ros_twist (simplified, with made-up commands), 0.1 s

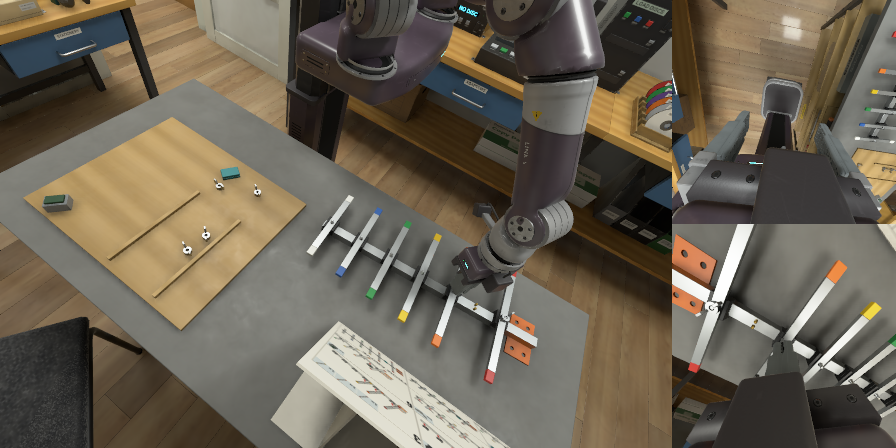R 461 -407 61, 0 0 -100, -68 -74 0, 2. L 350 25 321, 0 0 -100, 0 -100 0, 94. Base. Camera 323 -799 593, -20 54 -81, 82 55 16

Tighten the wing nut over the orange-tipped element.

right_twist: {linear: {x: 0.000, y: 0.000, z: 0.000}, angular: {x: 0.00, y: 0.03, z: -2.06}}
right_gripper: {position: 0.000}
left_twist: {linear: {x: 0.000, y: 0.000, z: 0.000}, angular: {x: 0.00, y: 0.00, z: 0.00}}
left_gripper: {position: 0.094}
cmd_vel: {linear: {x: 0.000, y: 0.000}, angular: {z: 0.00}}
